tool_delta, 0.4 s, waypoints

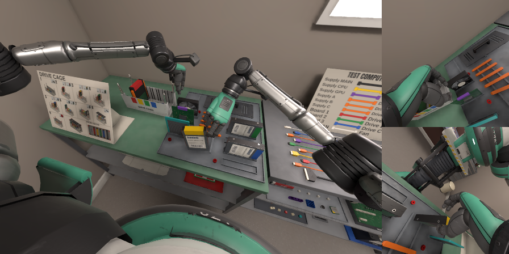R 80 381 310, -30 95 12, -37 0 -93, 44, tips 15 17 125, 24 76 126, 7 77 125, -10 40 66, -21 39 59. L -48 327 488, 0 100 0, -28 0 -96, 8, tips 15 -30 125, 15 -64 126, 7 -43 74, -10 -40 66, -21 -39 59. Base. Head 17 49. Camera 561, -1 77 64, 100 1 0

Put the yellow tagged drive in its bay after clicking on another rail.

R502500500497500489500t499499500i500501500m500501500r500500499l500500500 L500500500t500500500i500500500m500500500l499500499 B500500500 E500499
